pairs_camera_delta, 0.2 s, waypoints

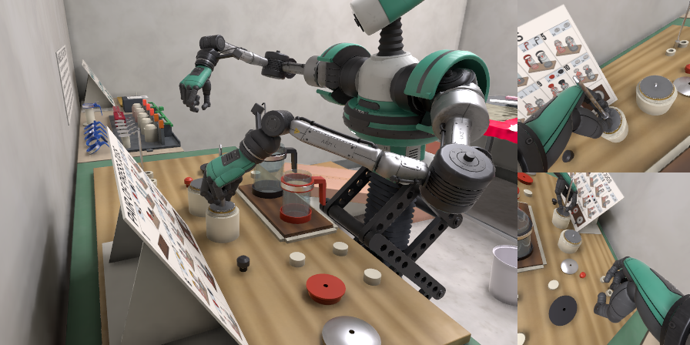R -180 -184 1143, -1 93 36, -45 32 -83, 11, tips 17 28 106, 17 66 108, 7 43 74, -10 40 66, -22 39 60. L -81 55 833, -7 78 62, 98 -7 20, 7, tips 17 -36 124, 23 -58 125, 6 -58 124, -10 -43 56, -22 -42 51. Base. Camera 466, 1 -93 -36

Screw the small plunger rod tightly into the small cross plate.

R: position x=-1 y=+0 z=+0 grip=-1 index index_x=+0 index_y=+1 index_z=+0 middle middle_x=+0 middle_y=+0 middle_z=+0 ring ring_x=+0 ring_y=+0 ring_z=+0 little little_x=+0 little_y=+0 little_z=+0 | L: position x=+0 y=+3 z=+2 rotation rx=+0.1 ry=+23.9 rz=+8.9 grip=-7 thumb thumb_x=+0 thumb_y=-19 thumb_z=-7 index index_x=-2 index_y=+10 index_z=-4 middle middle_x=+0 middle_y=+7 middle_z=-3 ring ring_x=+0 ring_y=+0 ring_z=+0 little little_x=+0 little_y=+0 little_z=+0 | base forward=+0 left=+0 turn_left=+0.0
